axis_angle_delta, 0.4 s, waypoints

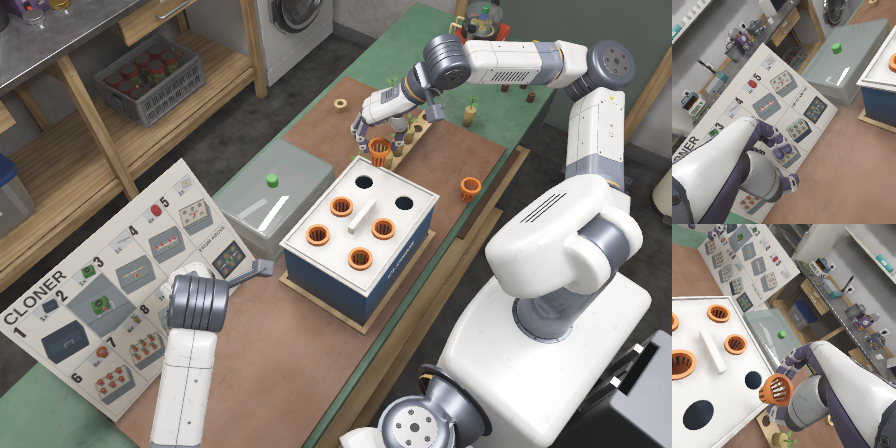R 489 -164 261, -1 0 -100, 77 64 -1, 41, tips 15 17 124, 24 73 126, 7 73 125, -10 43 56, -22 41 51. L 469 289 218, -2 1 -100, -97 24 3, 28, tips 15 -25 125, 23 -69 125, 7 -68 125, -10 -40 66, -21 -39 59. Base. Camera 37 406 1022, 41 -40 -82, -71 -71 -1

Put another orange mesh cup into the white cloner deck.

right position: 0.6 3.2 -3.2; rotation: 0.77 -0.63 -0.12 0.2; gripper: 2.6; thumb: 0.0 0.9 -0.1; index: -0.1 -0.5 -0.1; middle: 0.0 -0.5 -0.1; ring: 0.0 -0.1 0.0; little: 0.1 0.0 0.0
left position: 0.0 0.0 0.0; rotation: -1.00 -0.02 -0.09 0.1; gripper: 2.8; thumb: 0.0 0.0 0.0; index: 0.0 0.0 0.0; middle: 0.0 -0.1 0.0; ring: 0.0 0.0 0.0; little: 0.0 0.0 0.0
base: 0.0 0.0 0.0
